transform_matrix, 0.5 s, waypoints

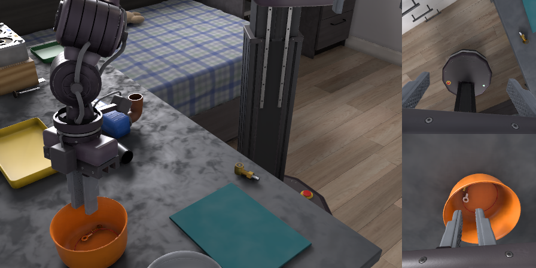R 621 -484 81, 15 -7 -99, 60 80 3, 18. L 443 14 328, 0 0 -100, 0 -100 0, 110. Camera 1155 -351 564, -82 8 -56, 10 99 0
right matrix: -0.789 0.596 0.146 0.621 0.593 0.802 -0.068 -0.484 -0.158 0.032 -0.987 0.081; gripper: 0.018
left matrix: 1.000 0.000 -0.002 0.443 0.000 -1.000 0.003 0.014 -0.002 -0.003 -1.000 0.328; gripper: 0.110

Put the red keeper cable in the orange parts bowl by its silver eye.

right matrix: -0.786 0.602 0.142 0.614 0.600 0.798 -0.063 -0.481 -0.151 0.036 -0.988 0.172; gripper: 0.050
left matrix: 1.000 0.001 -0.001 0.443 0.001 -1.000 0.002 0.015 -0.001 -0.002 -1.000 0.327
